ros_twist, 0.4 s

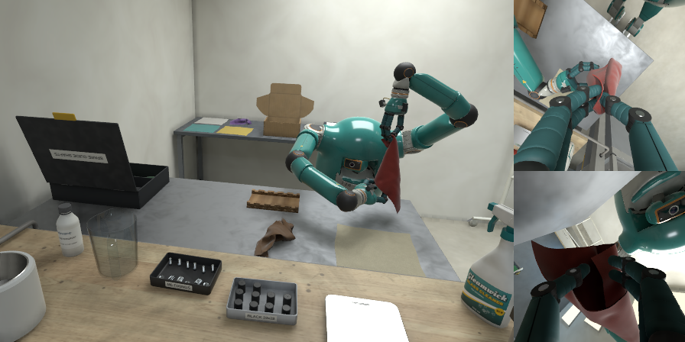R 449 44 110, -79 60 -9, -58 -70 42, 26, tips 0 -22 146, 12 20 147, -12 21 146. L 421 54 314, 6 -5 -100, -55 83 -7, 0, tips 0 6 146, 12 -5 147, -12 -6 147. Base. Camera 1698 -242 621, -92 -15 -36, -17 98 3

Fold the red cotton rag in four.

right_twist: {linear: {x: 0.000, y: 0.000, z: 0.000}, angular: {x: 0.00, y: 0.00, z: 0.00}}
right_gripper: {position: 0.026}
right_thumb: {thumb_x: 0.000, thumb_y: 0.000, thumb_z: 0.000}
right_index: {index_x: 0.000, index_y: 0.000, index_z: 0.000}
right_middle: {middle_x: 0.000, middle_y: 0.000, middle_z: 0.000}
left_twist: {linear: {x: 0.000, y: 0.000, z: 0.000}, angular: {x: 0.00, y: 0.00, z: 0.00}}
left_gripper: {position: 0.000}
left_thumb: {thumb_x: 0.000, thumb_y: 0.000, thumb_z: 0.000}
left_index: {index_x: 0.000, index_y: 0.000, index_z: 0.000}
left_middle: {middle_x: 0.000, middle_y: 0.000, middle_z: 0.000}
cmd_vel: {linear: {x: 0.000, y: 0.000}, angular: {z: 0.000}}
